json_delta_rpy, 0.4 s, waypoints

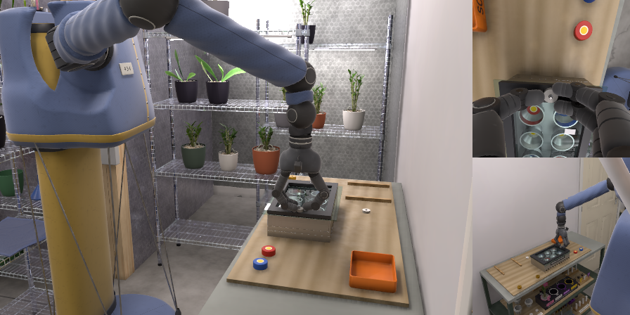R 784 -356 98, 0 0 -100, -100 6 0, 12, tips 0 -22 158, 15 11 160, -15 15 160. Base. Camera 870 -1510 551, -21 94 -26, 98 22 -1

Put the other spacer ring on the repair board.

{"arm": {"position": {"x": 0.0, "y": -0.5, "z": 1.2}, "rotation": {"roll": 0.0, "pitch": 0.0, "yaw": -0.3}, "grip": 0.00, "thumb": {"thumb_x": 0.0, "thumb_y": 3.9, "thumb_z": -1.1}, "index": {"index_x": 0.0, "index_y": -1.4, "index_z": -1.7}, "middle": {"middle_x": 0.0, "middle_y": -3.8, "middle_z": -1.1}}, "base": {"forward": 0.2, "left": 0.5, "turn_left": 0.0}}
